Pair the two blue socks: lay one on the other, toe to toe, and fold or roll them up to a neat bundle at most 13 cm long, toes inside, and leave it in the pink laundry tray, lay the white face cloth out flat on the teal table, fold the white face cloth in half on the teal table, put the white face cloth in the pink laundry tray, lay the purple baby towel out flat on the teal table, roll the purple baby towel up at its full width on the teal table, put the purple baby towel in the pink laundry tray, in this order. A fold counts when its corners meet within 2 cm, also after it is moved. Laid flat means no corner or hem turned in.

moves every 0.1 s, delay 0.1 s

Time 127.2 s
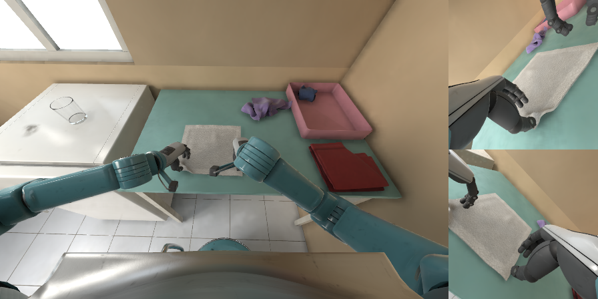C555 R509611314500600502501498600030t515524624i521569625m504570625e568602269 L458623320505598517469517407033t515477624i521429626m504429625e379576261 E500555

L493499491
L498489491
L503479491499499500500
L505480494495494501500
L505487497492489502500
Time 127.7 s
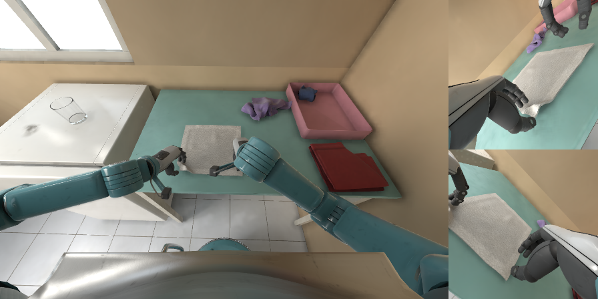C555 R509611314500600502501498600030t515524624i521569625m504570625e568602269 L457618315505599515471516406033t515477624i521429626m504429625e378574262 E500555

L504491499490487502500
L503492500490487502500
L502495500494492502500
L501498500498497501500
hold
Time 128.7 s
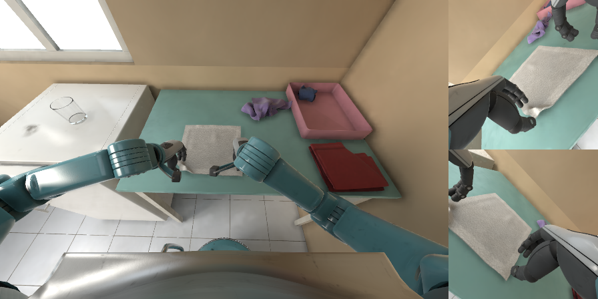C555 R509611314500600502501498600030t515524624i521569625m504570625e568602269 L459614314499600498475498403033t515477624i521429626m504429625e383574269 E500555

L502502504496518502500
L502502503496518501500
L501502503496519501500
L500504502496518501500
L499510499497511501500e498495501
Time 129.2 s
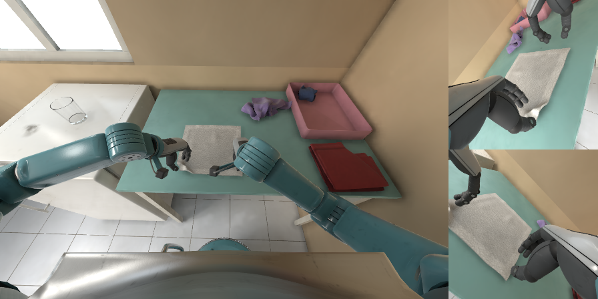C555 R509611314500600502501498600030t515524624i521569625m504570625e568602269 L459616316493599491441489420033t515477624i521429626m504429625e381570271 E500555

L497515496
L494515494500501500500
L493512493
L494509492
L494507492
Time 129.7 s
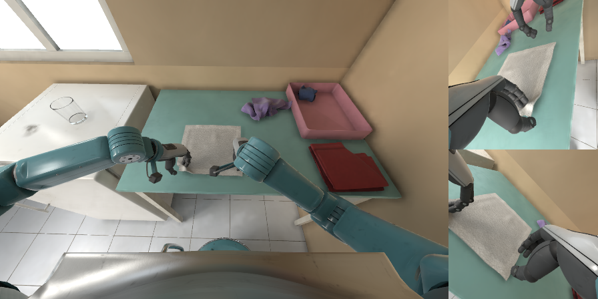C555 R509611314500600502501498600030t515524624i521569625m504570625e568602269 L457623313493599491438488422033t515477624i521429626m504429625e379570267 E500555

L493505492
L494503492
L495502495
L497501497
L498499498
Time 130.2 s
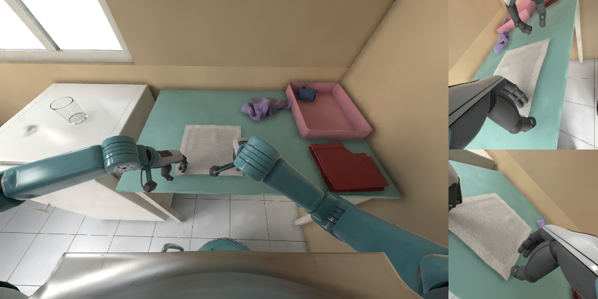C555 R509611314500600502501498600030t515524624i521569625m504570625e568602269 L454624310493599491438488422033t515477624i521429626m504429625e376569264 E500555

L498497498
L499487499500499500500
L501478500501497500500
L503481502502491499500
L505488505504485498500
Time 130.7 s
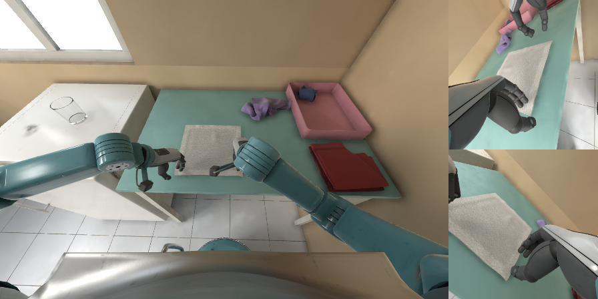C555 R509611314500600502501498600030t515524624i521569625m504570625e568602269 L454618309493599492441489420033t515477624i521429626m504429625e376567264 E500555

L507493506505483497500
L508494507505482497500
L509494507505482498500
L508495506505484498500
L505497503504490499500
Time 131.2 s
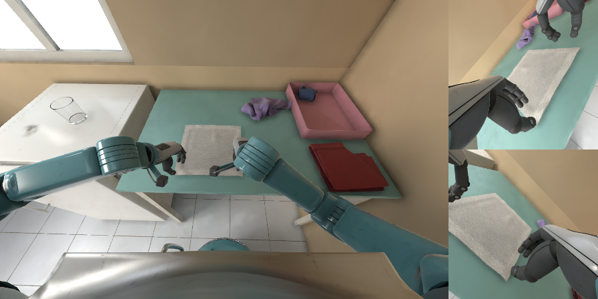C555 R509611314500600502501498600030t515524624i521569625m504570625e568602269 L458614313500600499469499405033t515477624i521429626m504429625e381574267 E500555

hold
L500500500
L500500500500500500500
hold
R500502500t500499500i500502500m500501500 L500502500500499500500
R498510498500499500500 L500508499500493500500
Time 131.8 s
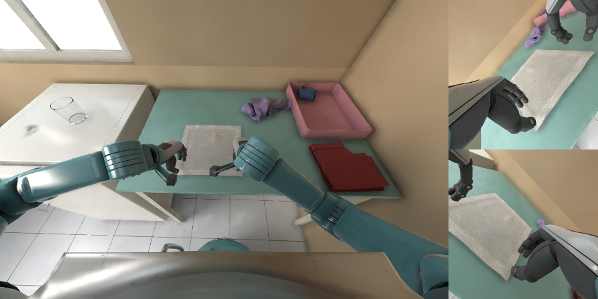C555 R509612314500600502501498600031t515524624i521569625m504570625e568602268 L459614314500600502476502403033t515477624i521429626m504429625e382575268 E500555

R497520495500498500500i500501500 L500515497499487500500e508511501
R497523495500498500500 L500518497499486500500e509513500
R498522496500498500500 L499517498500489500500e508513498
R498521498 L500518498500494500500e505511496
R499519499 L500518500e502507496
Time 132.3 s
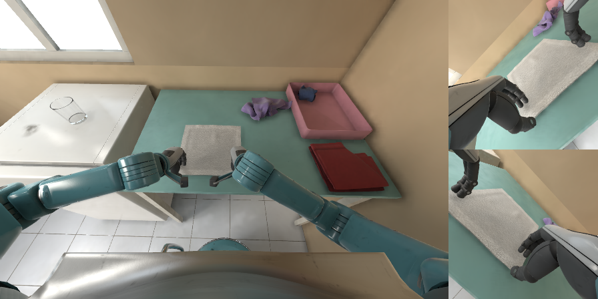C555 R508622312500600502497498600032t515523624i521571625m504570625e571605263 L459622312500600501495501400033t515477624i521429626m504429625e386581267 E500555

R500511500 L500511500e501503497
R501504500 L500504500
hold
hold
L500500500500499500500
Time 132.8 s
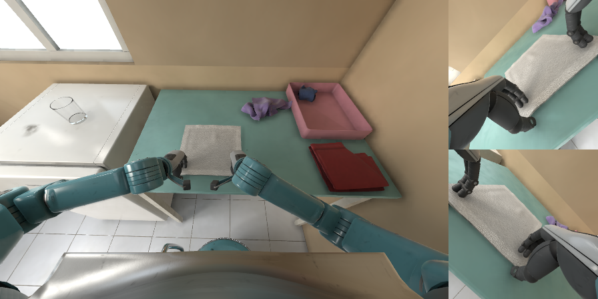C555 R508625312500600502497498600032t515523624i521571625m504570625e572605262 L459625313500600501495501400033t515477624i521430626m504430625e386582266 E500555

R500501500m501501500 L500501500m500499500
R500502500t500503500i500497500m500498500 L500502500500500500500t500497500i500503500m500502500
R500502501t500505500i500495500m500496500 L500502501t500495500i500505500m500505500
R500501502 L500501502i500505500
R500501503499500500500t500504500i500495500m500496500 L500501503t500496500i500506500m500504500
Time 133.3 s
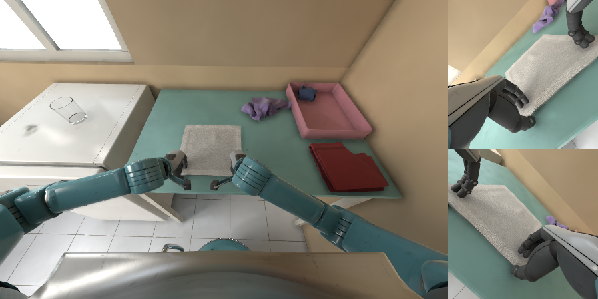C555 R508625313500600502497498600024t515527624i521566625m504567625e572605262 L459625313500600502496502400024t515473624i521434626m504434625e387582266 E500555

R500502503t500504500i500495500m500496500 L500502503t500496500i500506500m500504500
R500502503t500504500i500495500m500496500 L500502503t500496500i500506500m500504500
R500502503t500504500i500495500m500496501 L500502503t500496500i500506500m500504501
R500502503t500504500i500495500m500496501 L500502503t500496500i500506500m500504501
R500502502t500504500i500495500m500496501 L500502502t500496500i500506499m500504500
